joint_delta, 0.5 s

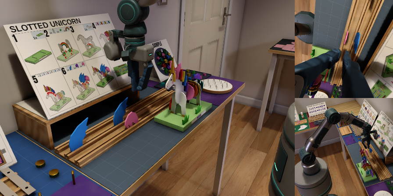R joints 1 41 93 -3 47 102, 626 -20 154, -1 -3 -100, 98 -19 0, 11. Torso joints 209. Base. Camera 245 667 471, 40 -82 -41, -90 -45 0

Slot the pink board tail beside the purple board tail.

R459558486440465583500 B500500500
